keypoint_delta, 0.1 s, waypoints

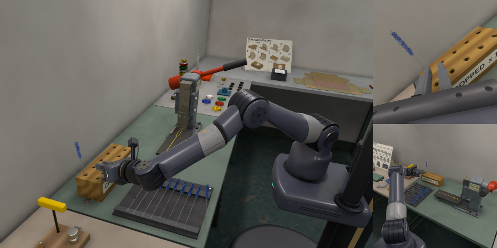R -240 541 719, -76 32 56, 63 19 75, 15. Base. Camera 660, 3 46 89, 100 -6 0

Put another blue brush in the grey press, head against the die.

R503495501509515505513517502 B500501500
